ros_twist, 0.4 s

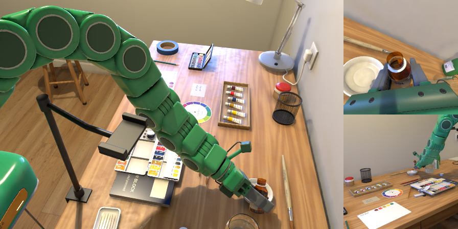R 816 194 69, 86 -28 -43, 7 -77 64, 43. Camera 650 -233 725, -14 73 -67, 98 20 1

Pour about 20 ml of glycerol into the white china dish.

twist: {linear: {x: 0.018, y: -0.006, z: -0.002}, angular: {x: -0.47, y: 0.16, z: 0.23}}
gripper: {position: 0.035}
